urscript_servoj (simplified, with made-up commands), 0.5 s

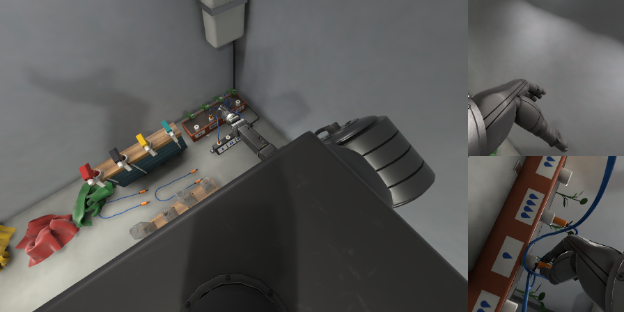R joints 13 11 -3 56 9 8 -69, 615 -321 111, 70 -61 -36, 68 72 10, 0, tips 10 35 102, 12 54 108, 5 38 52, -8 37 47, -18 35 43. L joints 47 95 -6 143 61 -67 139, 433 283 709, 77 -56 -30, -60 -80 -3, 81, tips 13 10 103, 18 -89 104, 3 -89 105, -11 -90 102, -24 -88 86. Torso joints 916. Base. Head -34 66. Camera 101 -30 783, 34 -23 -91, -56 -83 0
right: servoj([0.2274, 0.1886, -0.0547, 0.9762, 0.1508, 0.1322, -1.2021])
right: rq_move(255)
right: set_thumb([0.010, 0.035, 0.102])
right: set_index([0.012, 0.054, 0.108])
right: set_middle([0.005, 0.038, 0.052])
right: set_ring([-0.008, 0.037, 0.047])
right: set_little([-0.018, 0.035, 0.043])
left: servoj([0.8228, 1.6561, -0.1125, 2.4989, 1.0590, -1.1748, 2.4235])
left: rq_move(0)
left: set_thumb([0.013, 0.010, 0.103])
left: set_index([0.018, -0.089, 0.104])
left: set_middle([0.003, -0.089, 0.105])
left: set_ring([-0.011, -0.090, 0.102])
left: set_little([-0.024, -0.088, 0.086])
set_torso([0.916])
set_base([0.000, 0.000, 0.0000])
set_head([-0.5935, 1.1476])

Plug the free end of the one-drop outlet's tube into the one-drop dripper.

right: servoj([0.2241, 0.1918, -0.0527, 0.9796, 0.1515, 0.1221, -1.2008])
right: set_thumb([0.016, 0.061, 0.089])
right: set_index([0.021, 0.011, 0.085])
right: set_ring([-0.008, 0.036, 0.047])
left: servoj([0.7961, 1.6216, -0.0722, 2.4975, 1.0554, -1.2078, 2.4074])
set_base([0.000, 0.000, 0.0002])
